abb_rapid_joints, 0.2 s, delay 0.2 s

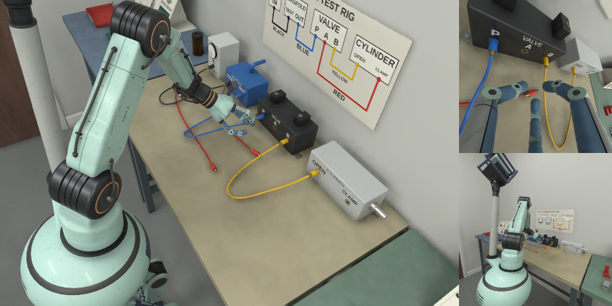R joints -40 31 113 93 -52 36, 502 194 103, 68 -39 -62, -33 -92 21, 29, tips 0 -23 147, 19 11 147, -20 11 147. Torso joints 280. Base. Camera 45 -589 924, 31 61 -73, 90 -43 2
MoveAbsJ [-39.6,31.4,113.1,92.6,-51.6,35.5], vmax, fine, tool0;
g_MoveTo 29.3;
Set_thumb [0.0,-22.8,146.8];
Set_index [19.3,11.1,146.6];
Set_middle [-19.8,11.4,146.6];
Set_torso [280.0];
Set_base [0.0,0.0,0.0];

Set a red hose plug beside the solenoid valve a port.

MoveAbsJ [-41.2,39.5,99.4,113.0,-62.4,25.4], vmax, fine, tool0;
Set_index [19.4,11.4,146.9];
Set_middle [-19.5,11.7,147.0];
